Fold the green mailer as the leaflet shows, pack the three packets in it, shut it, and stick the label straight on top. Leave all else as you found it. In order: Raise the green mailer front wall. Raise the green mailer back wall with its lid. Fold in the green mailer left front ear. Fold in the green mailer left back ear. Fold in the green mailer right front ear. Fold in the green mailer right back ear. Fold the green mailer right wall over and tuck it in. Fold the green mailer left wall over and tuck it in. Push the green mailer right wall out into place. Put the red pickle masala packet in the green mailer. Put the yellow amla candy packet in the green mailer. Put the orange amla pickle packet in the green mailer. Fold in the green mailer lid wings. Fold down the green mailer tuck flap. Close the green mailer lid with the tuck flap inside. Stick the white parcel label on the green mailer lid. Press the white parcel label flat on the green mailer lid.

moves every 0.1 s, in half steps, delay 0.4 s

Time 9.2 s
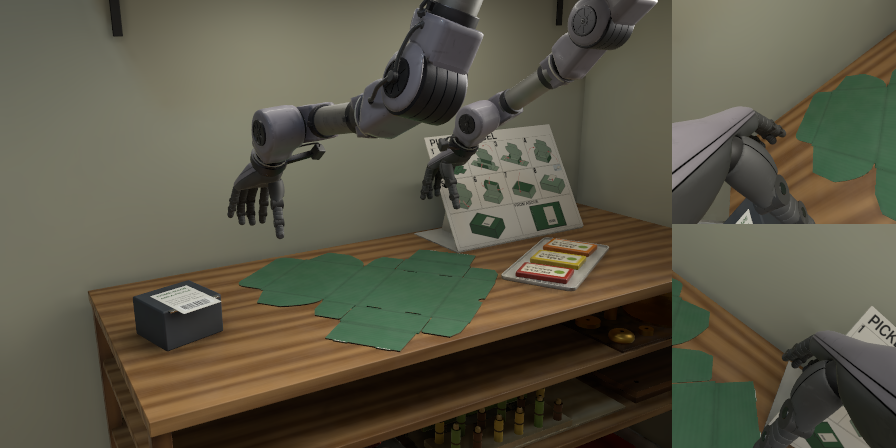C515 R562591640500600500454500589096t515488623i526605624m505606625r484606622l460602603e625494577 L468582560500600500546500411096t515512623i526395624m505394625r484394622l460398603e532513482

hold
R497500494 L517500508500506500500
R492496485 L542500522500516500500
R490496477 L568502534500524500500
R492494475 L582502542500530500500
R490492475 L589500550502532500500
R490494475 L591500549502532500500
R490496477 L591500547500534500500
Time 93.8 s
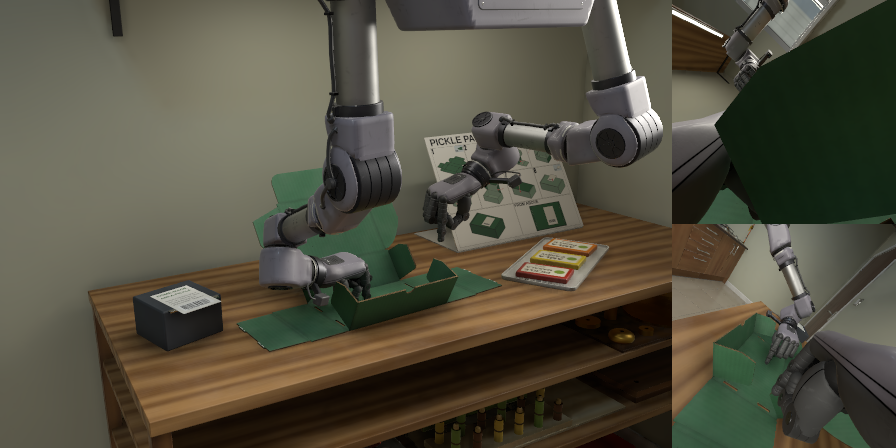C515 R559597592478597492417476450000t521544580i520547625m505544574r489540566l473537560e630539545 L513623567535583543429554455000t521456580i521450625m505457574r489460566l473463560e511544487

hold
hold
R500500498
hold
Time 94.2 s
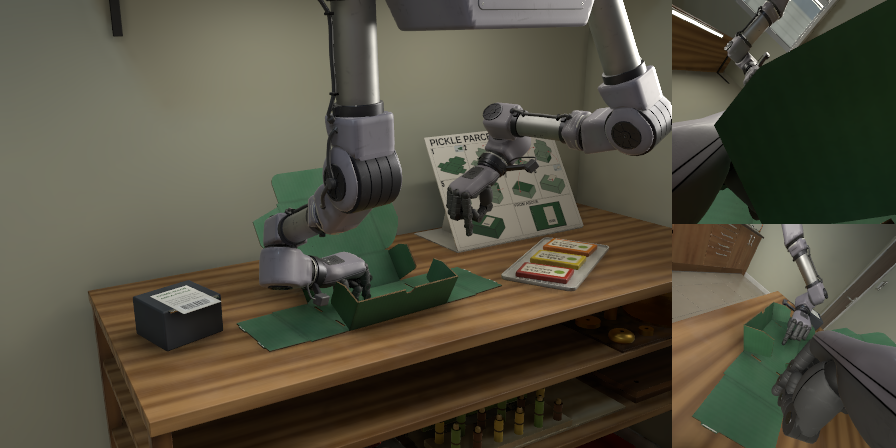C515 R572598600491599494416489447000t521544580i520547625m505544574r489540566l473537560e636536552 L513623567535583543429554455000t521456580i521450625m505457574r489460566l473463560e511544487

Rt500500508i501508502
Rt498492528i502527505
Rt496469542i504544503
Rt495447533i504544498
Rt496452515i503531495
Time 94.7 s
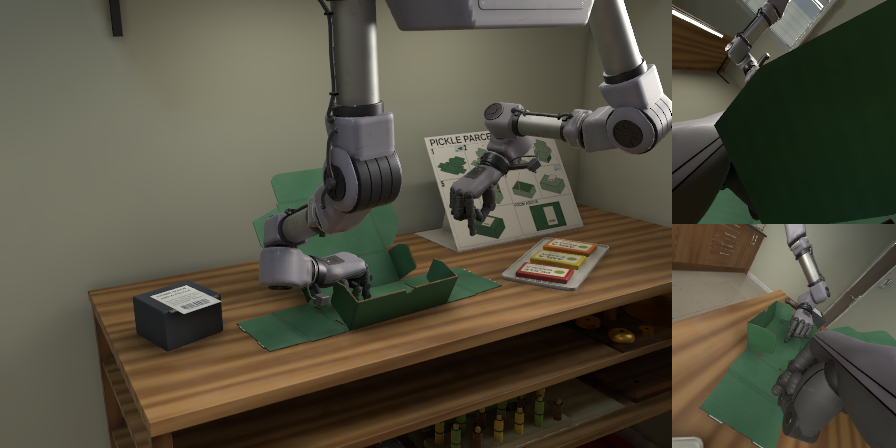C515 R572598600491599494416489447000t521545580i520548625m505544574r489540566l473537560e636536552 L513623567535583543429554455000t521456580i521450625m505457574r489460566l473463560e511544487

Rt499473501
Rt500490498
hold
hold
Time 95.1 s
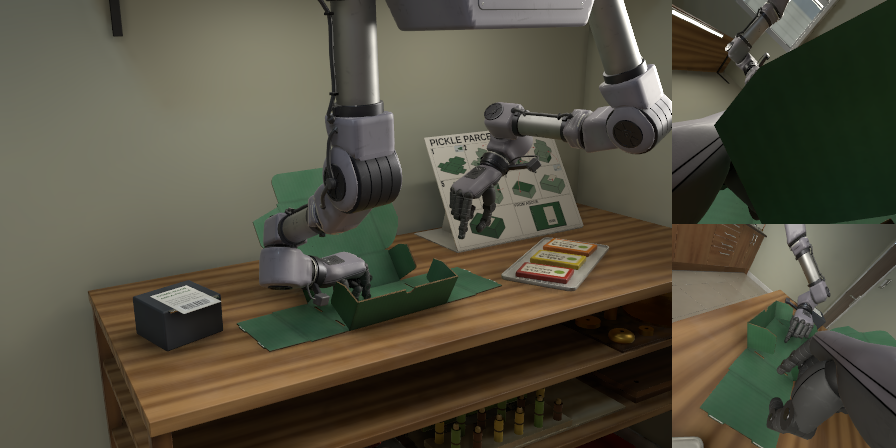C515 R572598600491599494416489447047t516506625i525593628m505544574r489540566l473537560e636536552 L513623567535583543429554455000t521456580i521450625m505457574r489460566l473463560e511544487

hold
hold
hold
R502508500500500498500t499504501i500502499
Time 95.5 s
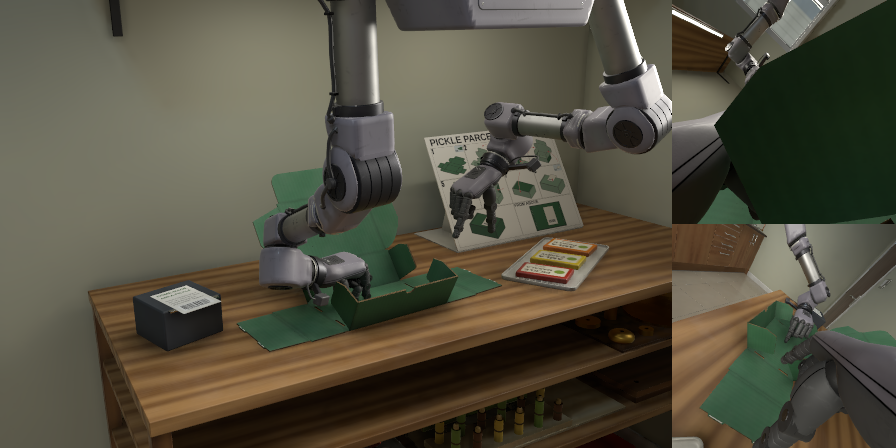C515 R572598600491599494416489447069t515488623i525601626m505544574r489540566l473537560e636536552 L513623567535583543429554455000t521456580i521450625m505457574r489460566l473463560e511544487

R502514500t500509502i500498500
R502518498t500512501i500495499
R504518500t500513499i499494499
R504518500t500511494i500494498
R502516500t500510490i500494497
R502516498t500510487i499492493
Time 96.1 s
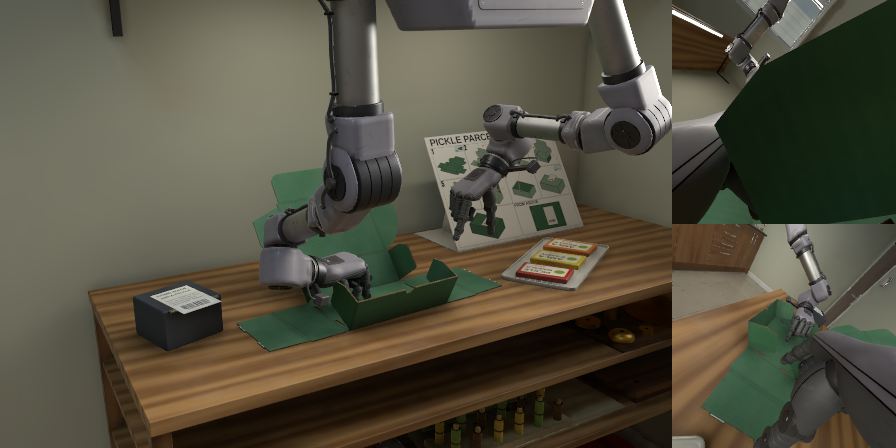C515 R572600600492599494416490447061t515494624i525597627m505544574r489540566l473537560e635537551 L513623567535583543429554455000t521456580i521450625m505457574r489460566l473463560e511544487

R504518500t500504493i500491489
R504518500t500504494i500491487
R502516500t500503499i500497500
R502516500t500512496i499491501m500500497r500501498l500500498
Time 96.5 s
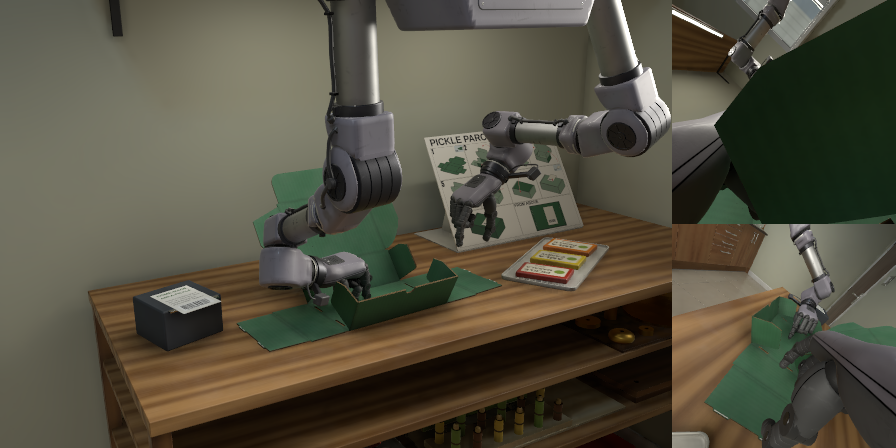C515 R573604600492599494416490447041t515510617i524588624m505544574r489540566l473537560e633538551 L513623567535583543429554455000t521456580i521450625m505457574r489460566l473463560e511544487

R504518500t500501498i500498496m500500501r500501500l500501500
R504518500t501504498i500494494m500500499r500500499l500500499
R502518500t500495500i500503496m500500501r500500501l500500501 Li500502499
R502520500
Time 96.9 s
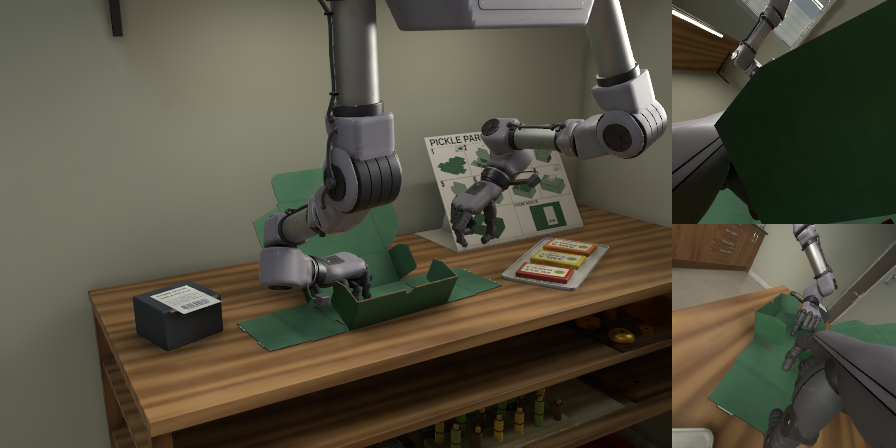C515 R573608600492599494416490447031t516516610i524579616m505544574r489540566l473537560e631538551 L513623567535583543429554455000t521456580i521450625m505457574r489460566l473463560e511544487

R502524498m500500501r500500501
R502524498
R500524498
R500526500
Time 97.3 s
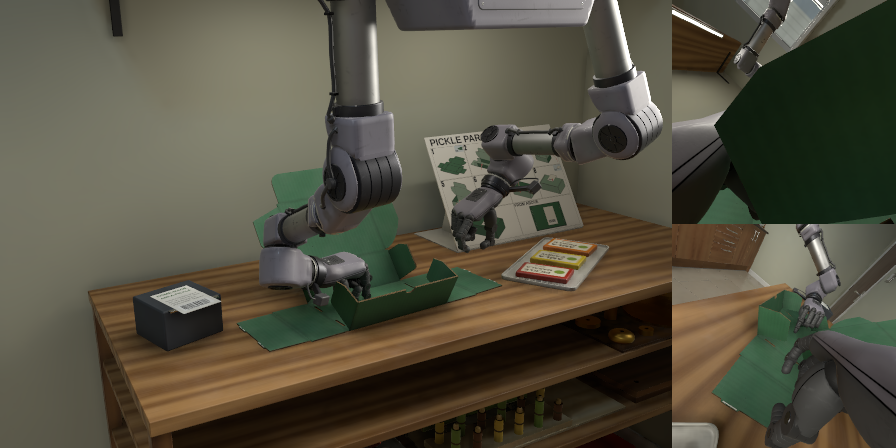C515 R574612600492599494416490447026t516519608i523575610m505544573r489540565l473537559e630539552 L513623567535583543429554455000t521456580i521450625m505457574r489460566l473463560e511544487

R502526500
R502526498
R502524498
R502514500 Li500501499
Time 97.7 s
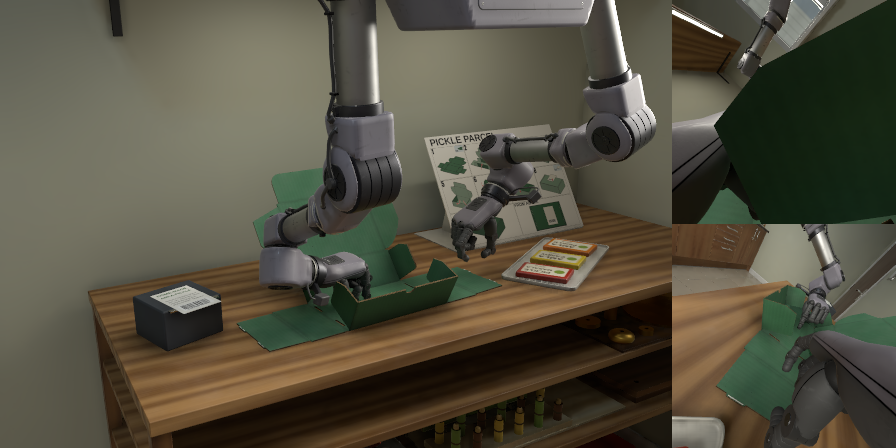C515 R574617600492599494416490447029t515516608i524577610m505544574r489540566l473537560e626540552 L513623567535583543429554455000t521456580i521450625m505457574r489460566l473463560e511544487

hold
hold
R502510498
R502518498
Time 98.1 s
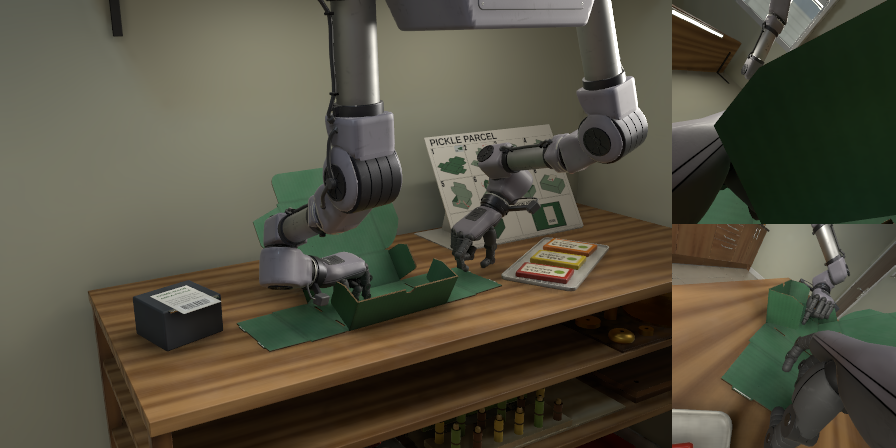C515 R574622600492599494416490447029t515516608i524577610m505544574r489540566l473537560e624541553 L513623567535583543429554455000t521456580i521450625m505457574r489460566l473463560e511544487

R502520498502502500500
R502520498
R498514496
R491504495500500502500
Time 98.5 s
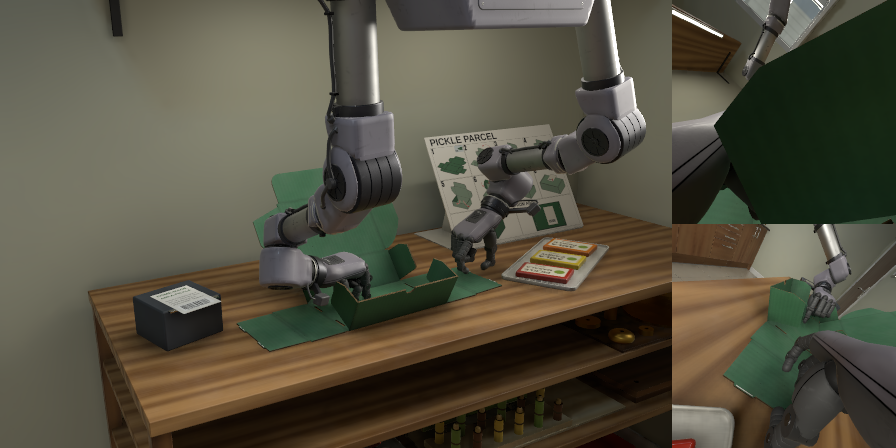C515 R574624600492599494416490447029t515516608i524577610m505544574r489540566l473537560e623541554 L513623567535583543429554455000t521456580i521450625m505457574r489460566l473463560e511544487

R489504491
R489504489
R487504489
R487504489
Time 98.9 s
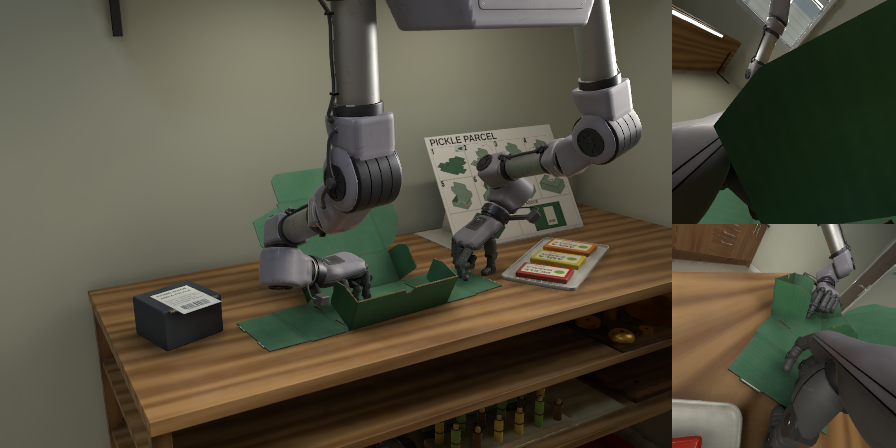C515 R574626600492600495415491447029t516516608i524577610m505544574r489540566l473537560e622541553 L513623567535583543429554455000t521456580i521451625m505457574r489460566l473463560e511544487

R489498491t499500501 Li500500499
R491490491 Li500499500
R491484491t499502500
R491478493 Li500499500
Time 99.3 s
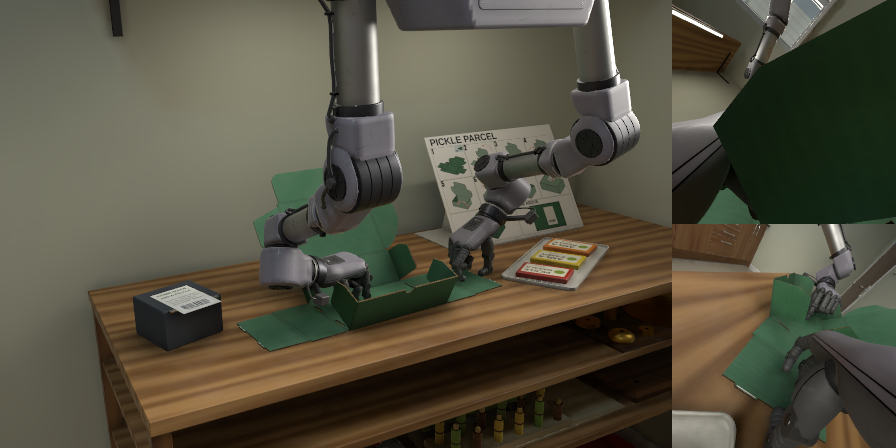C515 R572626599492600496416491447030t516515608i524577610m505544574r489540566l473537560e621542552 L513623567535583543429554455000t521456580i521451625m505457574r489460566l473463560e511544487

R489474491t499504498
R485468489t500505498 Li500498500
R479464486t500506497
R472462481
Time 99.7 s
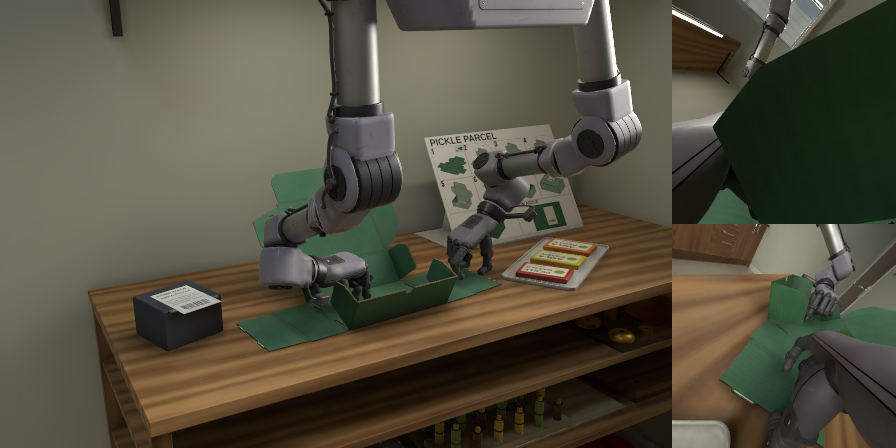C515 R571624598492600496416490447033t515513610i524577610m505544574r489540566l473537560e622542550 L513623567535583543429554455000t521456580i521451625m505457574r489460566l473463560e511544487

R466466477t500507497
R463474475t500507497 Li500497501
R472486481 Li500496501
R483500486
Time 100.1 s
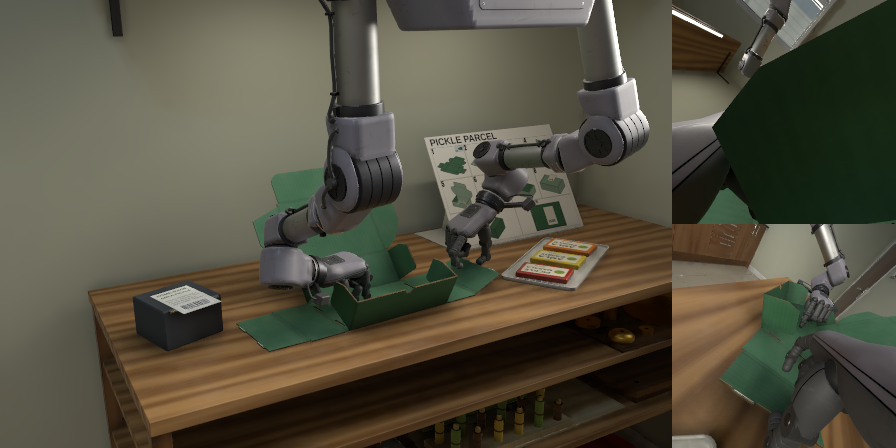C515 R569617597492600496416491447032t515513610i524577610m505544574r489540566l473537560e624541547 L513623567535583543429554455000t521456580i521452625m505457574r489460566l473463560e511544487

hold
Rt499500500 Li500497501
R497510494t499499501
R517514506
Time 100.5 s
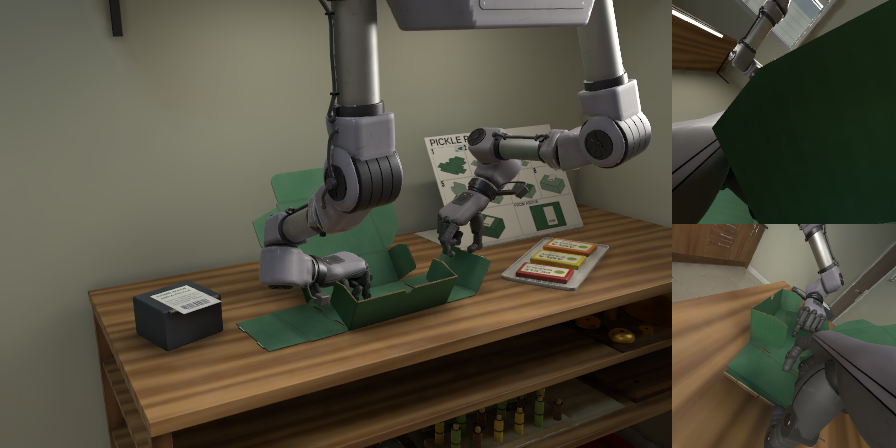C515 R565611595492600496416491447026t516519607i524577610m505544574r489540566l473537560e622542544 L513623567535583543429553455000t521456580i521450625m505457574r489460566l473463560e511544487

R536520519t499499501 Li500498500
R545530526t499499501 Li500500499
R543536526t500498501
R525548514498500502500
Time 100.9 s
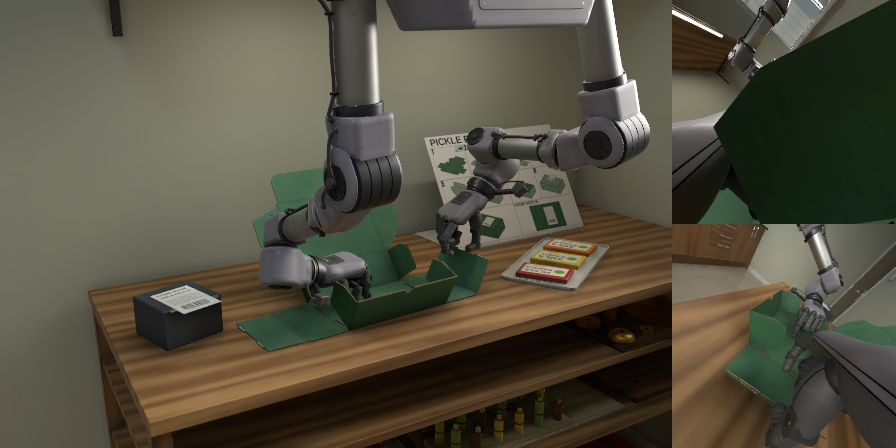C515 R565611595492600496416491447027t516519607i524577610m505544574r489540566l473537560e623541545 L513623567535583543429553455000t521456580i521449626m505457574r489460566l473463560e511544487

R502554500
R481540486
R468512479500500500500
R470482479
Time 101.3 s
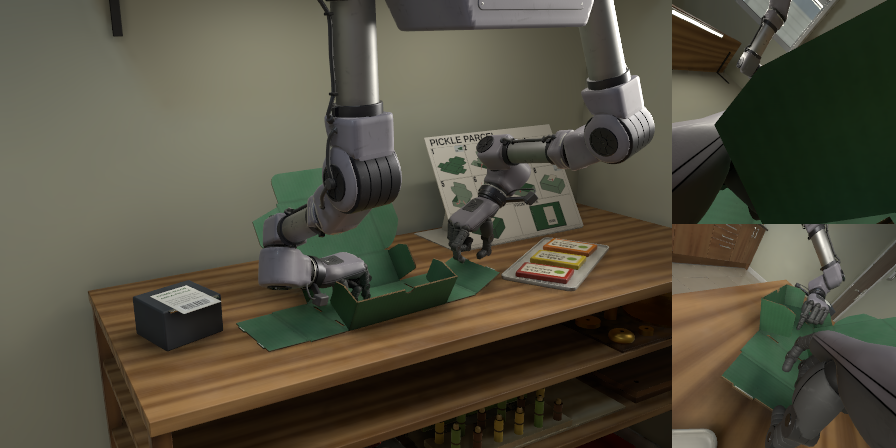C515 R573618600491599495416489447028t515517608i524577610m505544574r489540566l473537560e626540552 L513623567535583543429554455000t521456580i521450625m505457574r489460566l473463560e511544487

R474456482
R478446484
R476446482498500502500
R472448481496500504500
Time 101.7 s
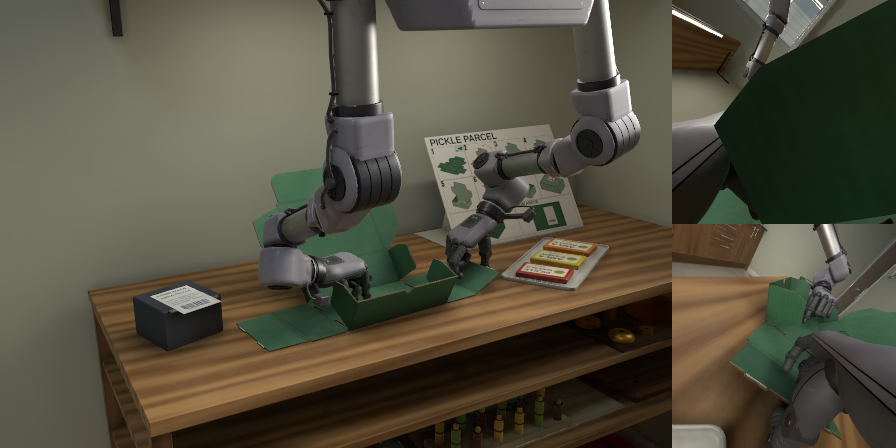C515 R568624597489599494416488448029t515516608i524577610m505544574r489540566l473537560e620542550 L513623567535583543429553455000t521456580i521449626m505457574r489460566l473463560e511544487

R470452481
R466454477496500504500t501500500
R463460475497500506500 Li500500499
R461464474497500506500
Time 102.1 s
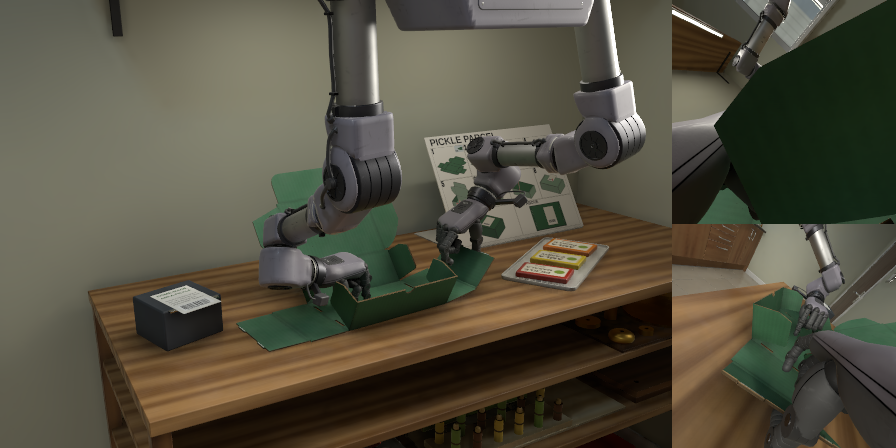C515 R563613594489599494416487448029t515516608i524577610m505544574r489540566l473537560e621542544 L513623567535583543429554455000t521456580i521450626m505457574r489460566l473463560e511544487

R459468472495500507500
R455472470495500507500
R453476470497500506500
R451480469495500509500
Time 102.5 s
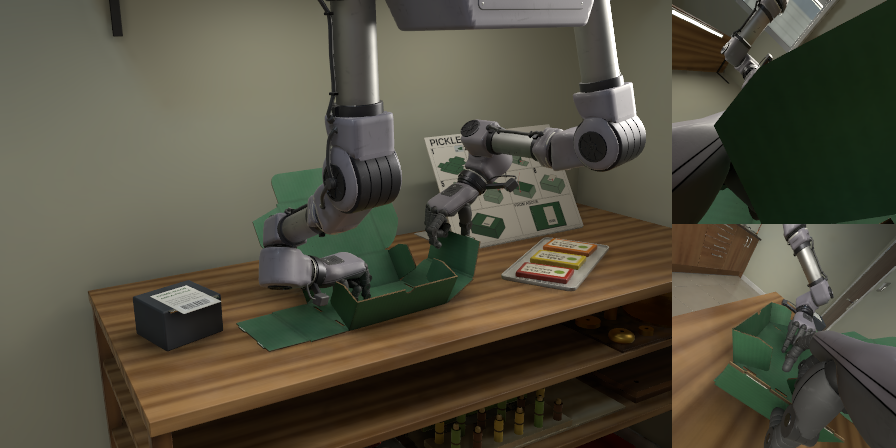C515 R555603589485599492416483448030t516516609i524577610m505544574r489540566l473537560e617542539 L513623567535583543429554455000t521456580i521450625m505457574r489460566l473463560e511544487

R451486469493500511500
R451492469491500513500
R453496470491500515500t500501499
R461500474489500515500
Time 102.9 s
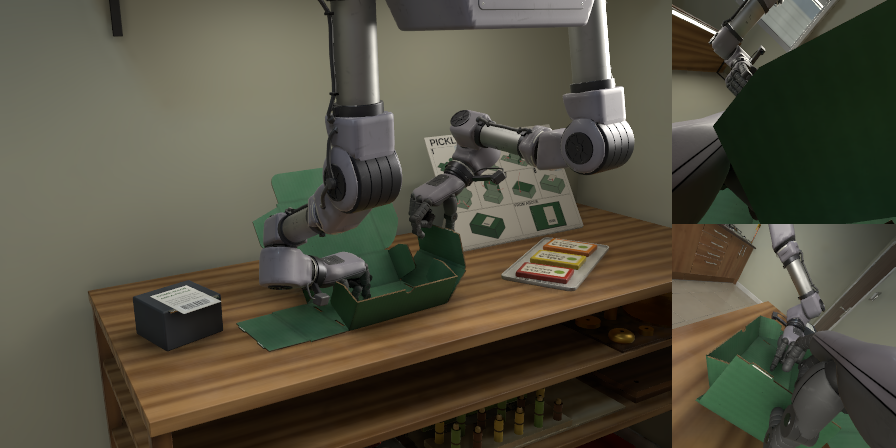C515 R545597582480597489417477449030t516516609i524577610m505544574r489540566l473537560e608543532 L513623567535583543429554455000t521456580i521450625m505457574r489460566l473463560e511544487

R470502481489500515500t499501499
R483502490t499500500
R496502496498500504500
hold
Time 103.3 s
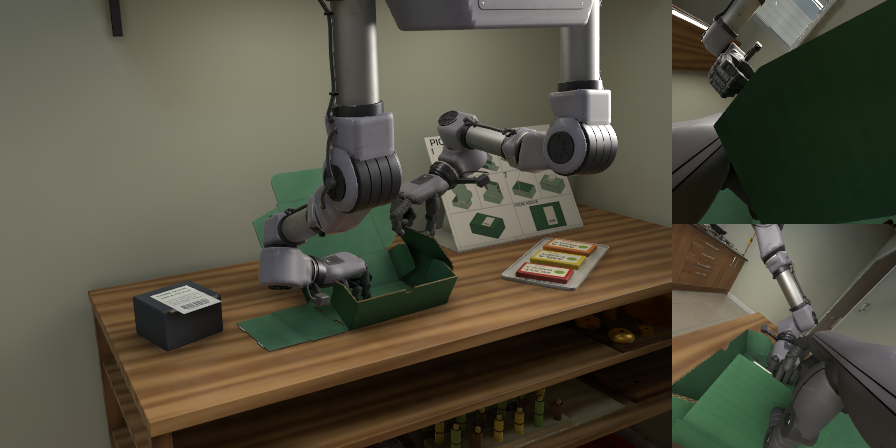C515 R534595576471594483420466450029t516516608i524577610m505544574r489540566l473537560e601543529 L513623567535583543429554455000t521456580i521450625m505457574r489460566l473463560e511544487

hold
hold
hold
Rt500499501
